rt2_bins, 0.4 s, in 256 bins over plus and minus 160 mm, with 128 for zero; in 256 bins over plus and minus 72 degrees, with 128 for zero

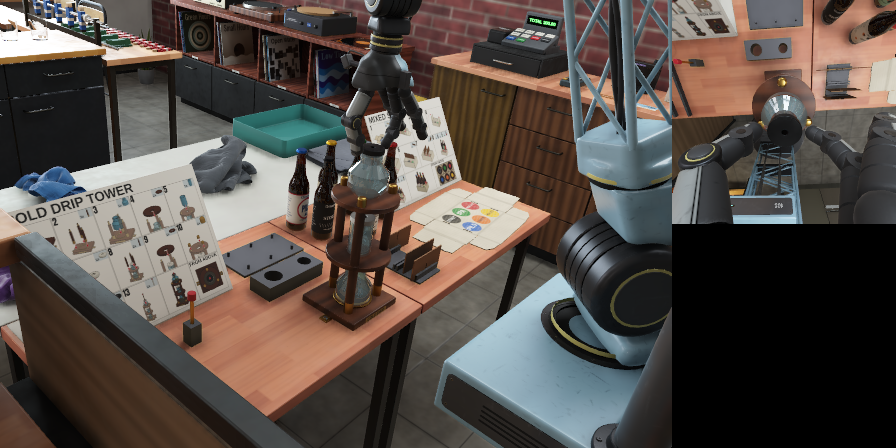R 582 -80 392, 0 0 -100, -6 -100 0, 58, tips 0 -41 176, 30 117 164, 0 40 178, -30 117 164. Base. Camera -95 791 772, 58 -67 -46, -72 -69 10

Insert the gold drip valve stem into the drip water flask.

0 139 165 148 129 128 142 156 128 128 128 128 129 128 128 128 128 128 132 125 128 128 128
